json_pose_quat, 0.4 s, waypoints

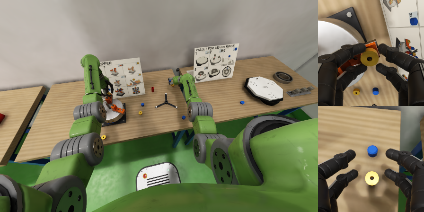R 797 -290 70, 76 14 -63, 17 -98 0, 45, tips 18 -31 146, 18 31 146, -18 31 146, -18 -30 146. L 687 244 136, 0 0 -100, 93 -37 0, 17, tips 18 17 147, 18 -16 146, -18 -14 146, -18 16 146. Base. Camera 106 -15 737, 54 -11 -83, -21 -98 0
{"right": {"position": [0.797, -0.290, 0.070], "rotation": [0.038, -0.901, -0.078, -0.426], "gripper": 0.045, "thumb": [0.018, -0.031, 0.146], "index": [0.018, 0.031, 0.146], "middle": [-0.018, 0.031, 0.146], "ring": [-0.018, -0.030, 0.146]}, "left": {"position": [0.687, 0.244, 0.136], "rotation": [0.001, 0.828, 0.561, 0.000], "gripper": 0.017, "thumb": [0.018, 0.017, 0.147], "index": [0.018, -0.016, 0.146], "middle": [-0.018, -0.014, 0.146], "ring": [-0.018, 0.016, 0.146]}, "base": [0.000, 0.000, 0.000]}

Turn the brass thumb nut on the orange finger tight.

{"right": {"position": [0.797, -0.291, 0.071], "ring": [-0.018, -0.031, 0.146]}, "left": {"position": [0.686, 0.246, 0.139], "rotation": [0.001, 0.778, 0.628, -0.001], "gripper": 0.020, "thumb": [0.018, 0.018, 0.147], "index": [0.018, -0.018, 0.146], "middle": [-0.018, -0.024, 0.147], "ring": [-0.018, 0.018, 0.146]}}
